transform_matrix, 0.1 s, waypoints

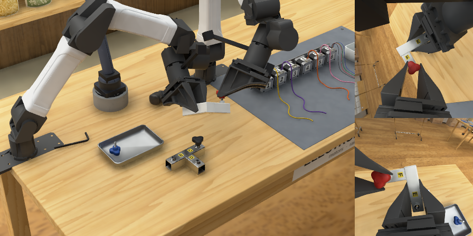R 325 60 144, 83 -31 -46, -15 -92 36, 25. L 333 119 169, 21 -66 -72, -55 53 -65, 28. Camera 1216 -700 986, -63 49 -60, 60 80 2
right matrix: 0.531 -0.148 0.834 0.325 0.231 -0.922 -0.310 0.060 0.815 0.357 -0.455 0.144; gripper: 0.025
left matrix: -0.812 -0.545 0.208 0.333 -0.527 0.534 -0.661 0.119 0.249 -0.646 -0.721 0.169; gripper: 0.028

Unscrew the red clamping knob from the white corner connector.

right matrix: 0.526 -0.139 0.839 0.325 0.237 -0.924 -0.301 0.060 0.817 0.357 -0.453 0.145; gripper: 0.015
left matrix: -0.480 -0.790 0.381 0.333 -0.672 0.052 -0.739 0.118 0.564 -0.611 -0.556 0.170; gripper: 0.026
